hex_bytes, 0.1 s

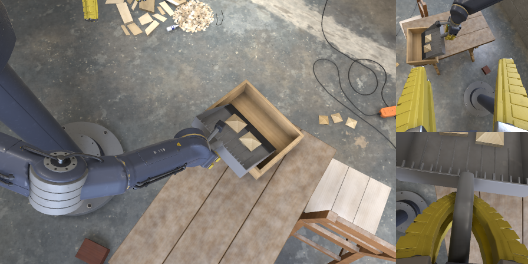R 61 1072 370, 24 94 25, 68 2 -74, 0. L -175 667 594, 32 73 -60, -78 -15 -61, 110. Camera 1926, 2 92 39, 100 -2 0

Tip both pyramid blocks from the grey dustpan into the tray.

8477FD7E47FF785800FFE800800800800800800002
